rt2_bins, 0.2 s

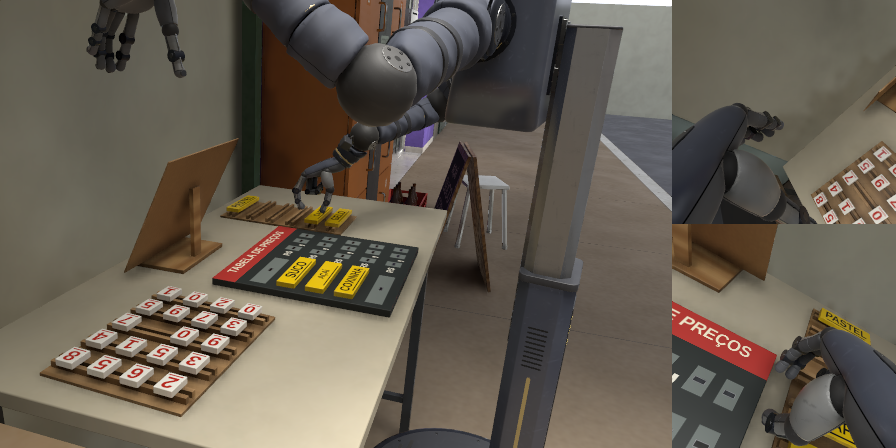R 476 -37 931, 0 22 -98, 99 17 3, 42, tips 15 19 124, 23 75 125, 7 75 125, -10 40 66, -22 39 59. L 436 555 1291, 0 0 -100, -100 0 0, 96, tips 15 12 123, 21 -106 124, 4 -106 125, -13 -107 122, -28 -104 102. Base. Camera -164 1169 1344, 41 -86 -32, -89 -44 6

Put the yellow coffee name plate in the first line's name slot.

0 139 93 128 129 132 128 144 128 128 128 128 128 128 128 128 128 128 128 128 128 128 128 128 128 128 128 128 128 0 128 128 128 128 128 128 128 128 128 128 128 128 128 128 128 128 128 128
